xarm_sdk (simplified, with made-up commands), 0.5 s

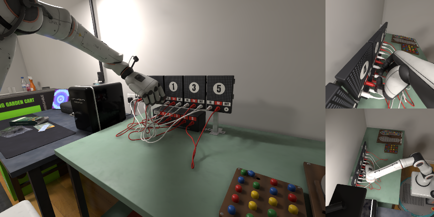R 725 94 901, 45 0 -89, -4 -100 -3, 0, tips 24 53 154, 26 79 156, 9 63 91, -14 60 81, -31 59 73. Base. Camera 131 -386 1097, 77 58 -28, 59 -81 -6
arm.set_servo_cartesian([725.5, 94.2, 900.8, -178.4, -26.5, -3.3])
arm.set_gripper_position(0)
arm.move_thumb(24.3, 53.1, 154.4)
arm.move_index(26.4, 79.1, 156.3)
arm.move_middle(9.3, 63.4, 90.5)
arm.move_ring(-14.0, 60.2, 80.5)
arm.move_little(-30.8, 58.7, 73.1)
base.move(0.0, 0.0, 0.0)

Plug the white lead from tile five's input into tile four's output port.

arm.set_servo_cartesian([729.6, 94.3, 901.0, -178.6, -28.9, -4.3])
arm.move_thumb(24.5, 57.1, 152.4)
arm.move_index(27.0, 75.6, 154.5)
arm.move_middle(9.3, 63.3, 90.6)
arm.move_ring(-14.2, 60.3, 80.4)
arm.move_little(-30.2, 58.7, 72.8)
